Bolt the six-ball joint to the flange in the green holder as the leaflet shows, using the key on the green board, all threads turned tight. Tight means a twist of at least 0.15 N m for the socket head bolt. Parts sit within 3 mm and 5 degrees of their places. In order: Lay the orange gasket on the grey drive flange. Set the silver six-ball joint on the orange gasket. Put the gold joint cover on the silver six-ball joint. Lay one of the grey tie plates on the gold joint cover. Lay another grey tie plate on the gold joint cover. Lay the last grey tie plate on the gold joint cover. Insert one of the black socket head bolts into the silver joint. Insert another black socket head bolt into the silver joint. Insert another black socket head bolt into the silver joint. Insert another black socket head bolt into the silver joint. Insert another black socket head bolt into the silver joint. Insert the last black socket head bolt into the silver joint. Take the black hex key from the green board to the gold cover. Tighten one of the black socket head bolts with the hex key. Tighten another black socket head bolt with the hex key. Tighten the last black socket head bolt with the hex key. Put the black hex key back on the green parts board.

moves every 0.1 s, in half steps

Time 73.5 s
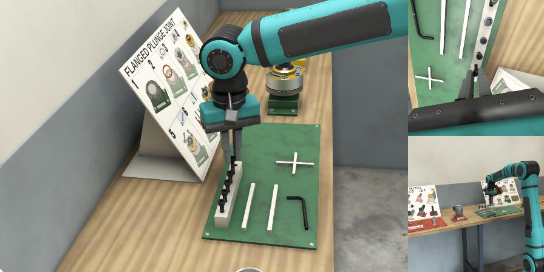C531 R498638454500600500403500477010

R516432524500496500500
R532432552500492500500
R551444585500488500500
R566454608500486500500
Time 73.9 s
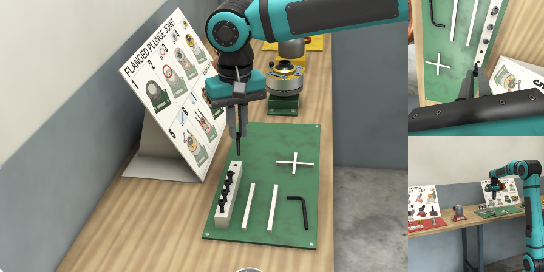C531 R503628463500600500404500473010

R575464623500484500500
R579468628500482500500
R578470629501482498500
R578472629503482499500
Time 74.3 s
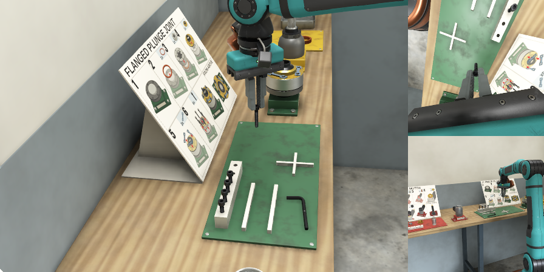C531 R515623483500600499407500464010

R578472629503484499500
R578470629502484501500
R581468629500482500500
R579470628501482498500
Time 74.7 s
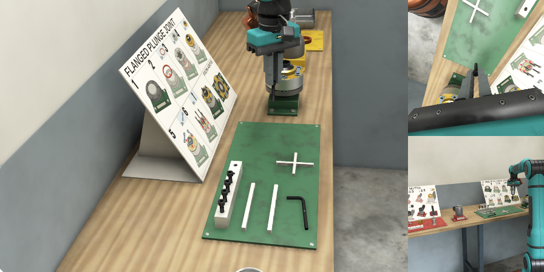C531 R527619504499600499411499455010

R579470628501482498500
R578470627503484499500
R575472623503484499500
R571474615503486499500
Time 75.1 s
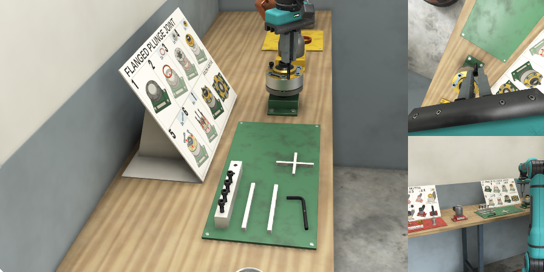C531 R539615524500600500415500447010

R558478594500488500500
R545482569500490500500
R527488540
hold
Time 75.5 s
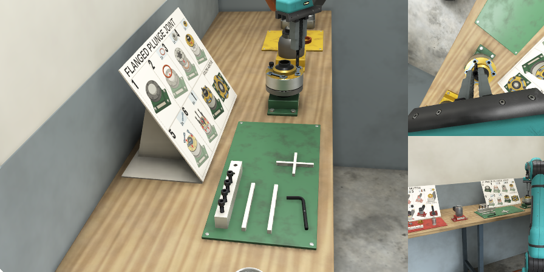C531 R546613536500600499418500443010

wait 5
R502496497
hold
hold
R500514496
R500532496501500498500
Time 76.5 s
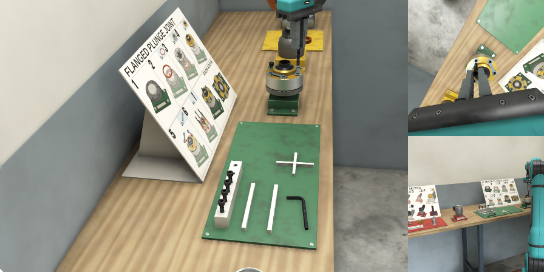C531 R546613536500600500418500443010

R502540497
R502538497
R503536499500500500500
R501538498
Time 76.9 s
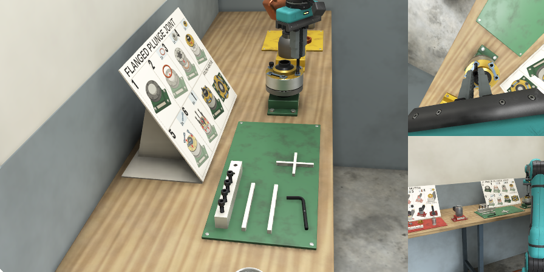C531 R546619536501600500418501443010

R501542498
R501540498
R502534497
R502524497
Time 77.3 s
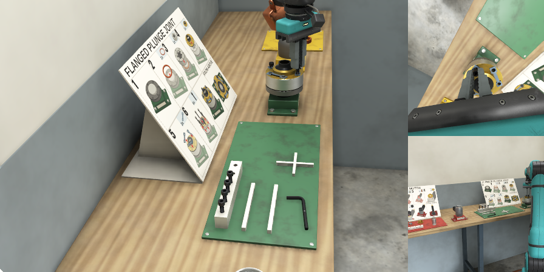C531 R546626536501600500418500443010

R501512498
hold
hold
hold
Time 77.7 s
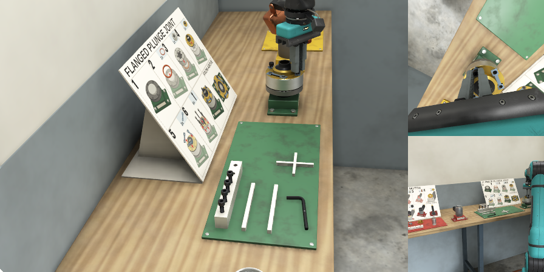C531 R546628536501600500418500443010

hold
R501496498500500500511
hold
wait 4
R501486498
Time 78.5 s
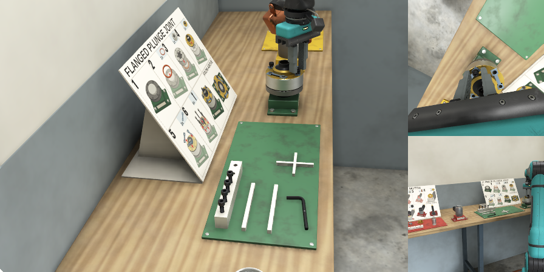C531 R546628536501600500418500443021

R500474493
R488464474500510500500
R474464449502520501500
R456476418502532501500
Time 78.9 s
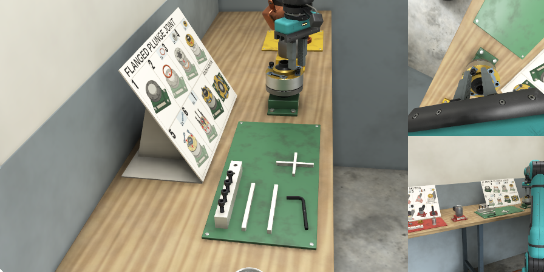C531 R545625534501600499417500444021

R445494394500540500500
R435510379500546500500
R431516374500550500500
R431516371499550502500
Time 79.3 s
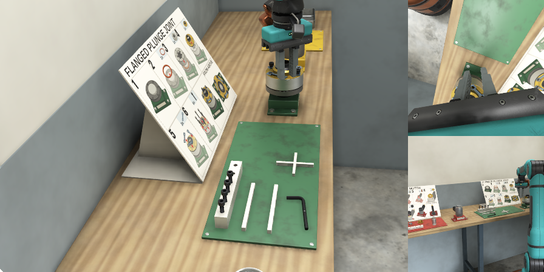C531 R535625516501600500406501467021

R431518371499550502500
R431518371499550502500
R432518370500550500500
R432516370500550500500
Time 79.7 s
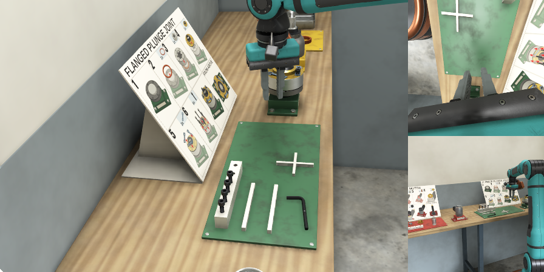C531 R525628498501600500400501491021

R432518372500550500500
R432518372499550502500
R432518372499552502500
R431518371499552502500
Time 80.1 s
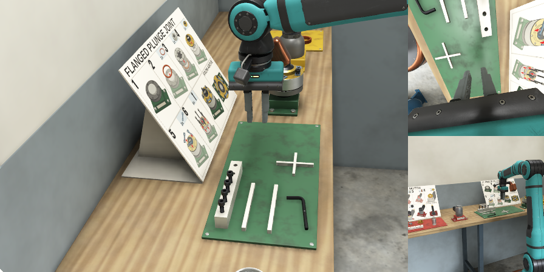C531 R513631475501600500402500522021

R431518371499550502500
R431520374500548500500
R437522380500546500500
R450530402500540500500
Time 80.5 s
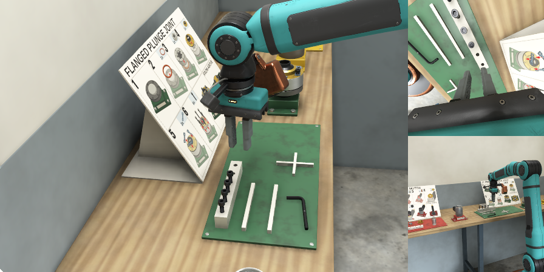C531 R502635456501600501412500548021

R464538429499532502500
R480540460
R491538480
R498524492
